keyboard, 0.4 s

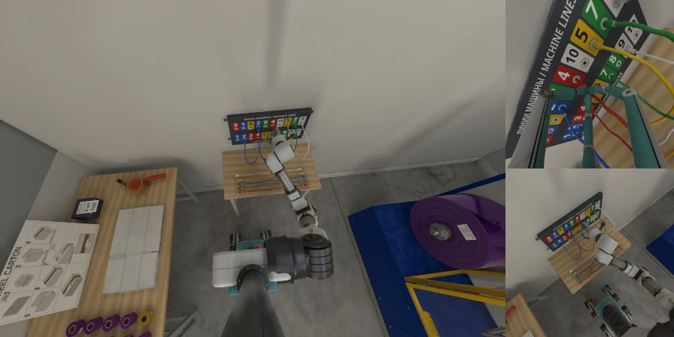R 130 854 665, -6 57 82, 4 82 -57, 3, tips 0 -11 200, 7 -1 196, -6 0 196. Base. Camera 1137, 0 89 45, 100 0 0

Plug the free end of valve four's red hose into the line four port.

> f2 w3 i9 j1 z7
